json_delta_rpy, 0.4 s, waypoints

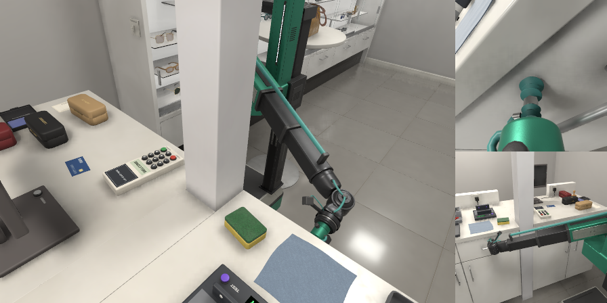R 550 702 854, 97 0 -26, -12 -87 -47, 40. Camera 1032 824 1507, -61 -52 -60, -67 74 4

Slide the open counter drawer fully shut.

{"arm": {"position": {"x": -37.0, "y": -0.7, "z": 10.2}, "rotation": {"roll": 0.0, "pitch": 0.1, "yaw": 0.0}}}
